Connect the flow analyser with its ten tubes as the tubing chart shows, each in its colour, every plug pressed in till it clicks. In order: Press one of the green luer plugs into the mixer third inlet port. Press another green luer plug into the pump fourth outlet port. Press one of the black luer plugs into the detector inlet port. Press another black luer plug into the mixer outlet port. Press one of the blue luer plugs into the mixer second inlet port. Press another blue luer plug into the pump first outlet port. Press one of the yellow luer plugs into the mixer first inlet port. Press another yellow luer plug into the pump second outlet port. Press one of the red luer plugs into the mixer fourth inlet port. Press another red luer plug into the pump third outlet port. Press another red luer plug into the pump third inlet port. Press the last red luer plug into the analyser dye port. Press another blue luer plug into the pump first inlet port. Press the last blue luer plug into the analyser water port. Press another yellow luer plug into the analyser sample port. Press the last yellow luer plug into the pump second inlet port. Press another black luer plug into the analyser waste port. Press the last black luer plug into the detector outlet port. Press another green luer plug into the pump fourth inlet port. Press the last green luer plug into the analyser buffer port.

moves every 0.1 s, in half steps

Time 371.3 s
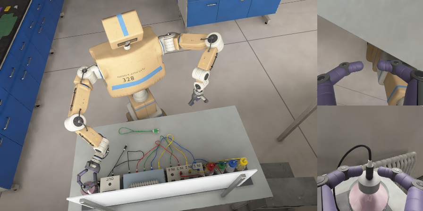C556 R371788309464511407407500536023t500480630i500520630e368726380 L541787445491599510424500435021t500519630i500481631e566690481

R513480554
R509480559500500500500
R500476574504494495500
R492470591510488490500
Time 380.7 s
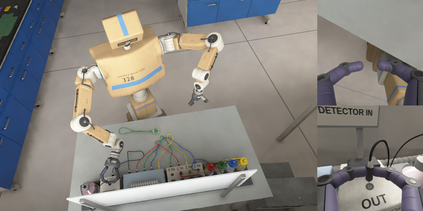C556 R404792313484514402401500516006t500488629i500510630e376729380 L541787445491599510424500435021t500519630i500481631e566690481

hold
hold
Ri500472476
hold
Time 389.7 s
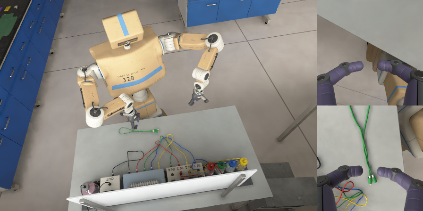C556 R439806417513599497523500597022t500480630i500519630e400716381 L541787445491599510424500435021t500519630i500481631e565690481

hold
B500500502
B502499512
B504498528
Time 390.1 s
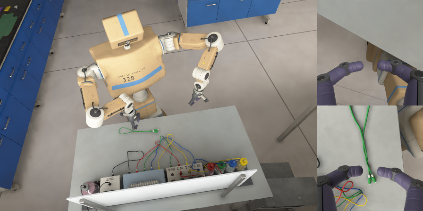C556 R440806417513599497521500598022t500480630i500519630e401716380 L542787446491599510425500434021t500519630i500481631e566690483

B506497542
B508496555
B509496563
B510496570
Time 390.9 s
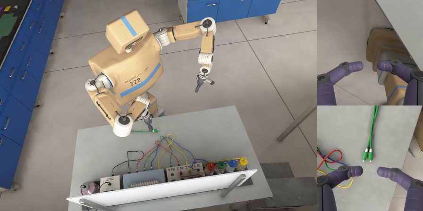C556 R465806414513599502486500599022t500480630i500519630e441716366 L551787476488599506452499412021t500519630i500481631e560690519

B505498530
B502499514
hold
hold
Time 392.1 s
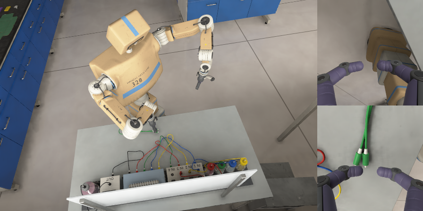C556 R469822417514599502484500599022t500480630i500519630e448730369 L551787481488599506457500410021t500519630i500481631e559690525

R496526502
R496522502
R497514510
R494504521
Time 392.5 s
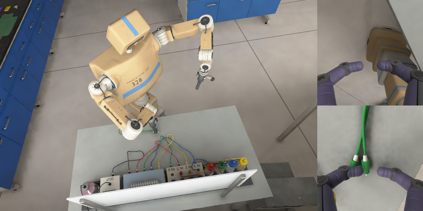C556 R469827419514599502485500599022t500480630i500519630e447734371 L551787481488599506457500410021t500519630i500481631e559690525

R493500525
R494498526
R495494522
R495488519
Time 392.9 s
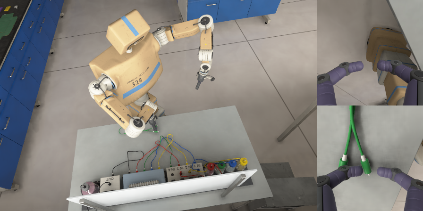C556 R468828424514599502485500599022t500480630i500519630e450736374 L551787481488599506457500410021t500519630i500481631e559690525

R498468506
R505450491e512456492
R512452476
R514464470
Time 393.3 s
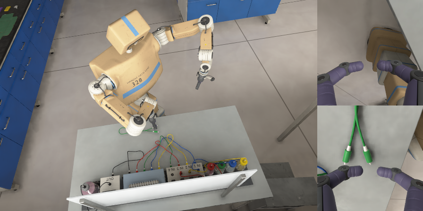C556 R470819422514599502485500599022t500480630i500519630e452729373 L551787481488599506457500410021t500519630i500481631e559690525

R509480479
hold
hold
hold
hold
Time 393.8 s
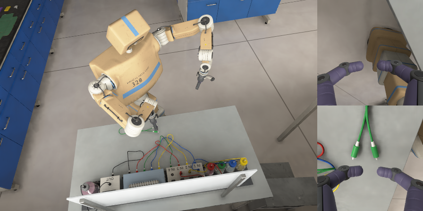C556 R471817420514599502485500599022t500480630i500519630e451726371 L551787481488599505457500410021t500519630i500481631e559690525

hold
R498500499
hold
R496498499
hold
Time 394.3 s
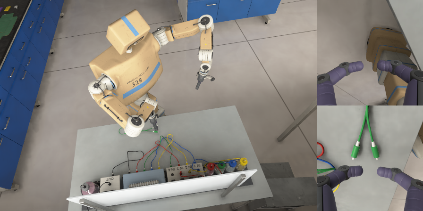C556 R471817419514599502485500599022t500480630i500519630e451726371 L551787481488599506457500410021t500519630i500481631e559690525

R497498500
R497500500500496500500
R489510504500484500500
R482520506500468500500
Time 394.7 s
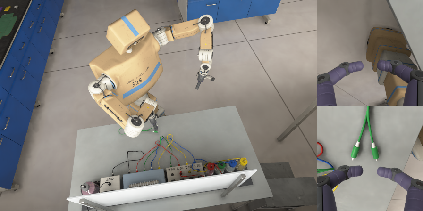C556 R470819420514599503480500598022t500480630i500519630e450727371 L551787481488599506457500410021t500519630i500481631e559690525

R479526507500460500500
R481528508500462500500
R484526508500478500500
R489524504
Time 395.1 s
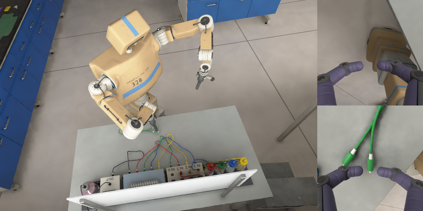C556 R467825421512599506456500590022t500480630i500519630e448732370 L551787481488599506457500410021t500519630i500481631e559690525

R492524501
R494520501
R497512500
hold
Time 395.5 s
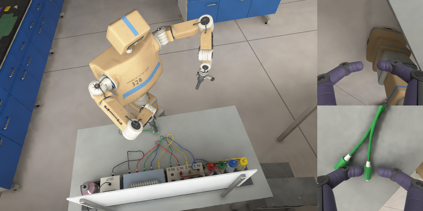C556 R466829422512599506456500590022t500481630i500519630e447735371 L551787481488599505457500410021t500519630i500481631e559690525

R498502499501500498500
R497498500
hold
hold
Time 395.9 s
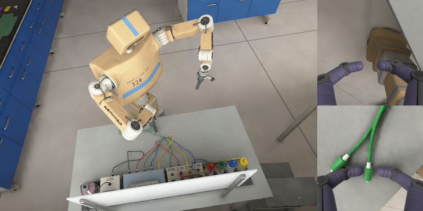C556 R466830422513599506456500590022t500480630i500519630e446736370 L551787481488599506457500410021t500519630i500481631e559690525

hold
hold
R499496502
hold
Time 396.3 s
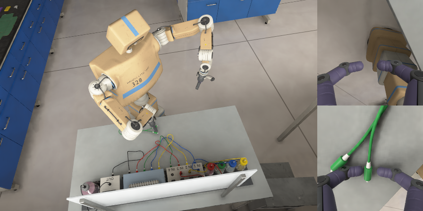C556 R466830422513599506456500590022t500480630i500519630e446735370 L551787481488599506457500410021t500519630i500481631e559690525

hold
hold
hold
Rt500505500i500495500
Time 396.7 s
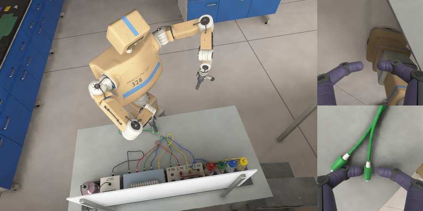C556 R466829422513599506456500590022t500480630i500519630e446735370 L551787481488599506457500410021t500519630i500481631e559690525

hold
Rt500505500
Rt500503500i500495500
Rt500503500i500495500
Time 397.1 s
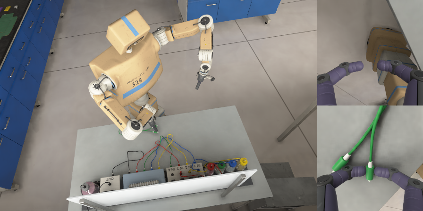C556 R466829422513599506456500590012t500486630i500514630e446735370 L551787481488599506457500410021t500519630i500481631e559690525

Rt500503500
Rt500502498i500495497
Rt500510493i500484489
Rt500516487i500474479
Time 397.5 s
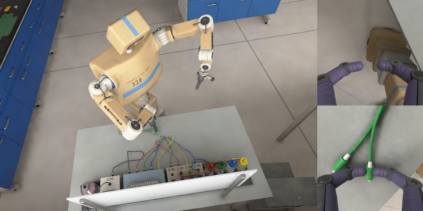C556 R466829422513599506456500590008t500487630i500511630e446735370 L551787481488599506457500410021t500519630i500481631e559690525

Rt500518486i500473478
Rt500519487i500472478
hold
Ri500471478
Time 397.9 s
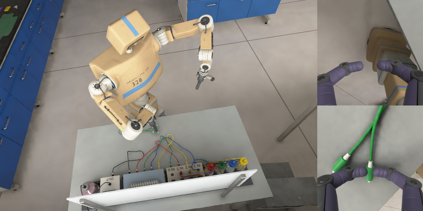C556 R466829422513599506456500590006t500488629i500511630e446735370 L551787481488599506457500410021t500519630i500481631e559690525

Ri500471477
hold
R497484500
R497458500
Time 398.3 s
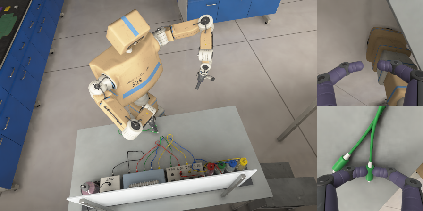C556 R466828422513599506456500590006t500488629i500511630e446735370 L551787481488599506457500410021t500519630i500481631e559690525

R500426497506496505500
R502402491516492515500e493416467
R501382486524488522500e478400457
R497378482525484523500
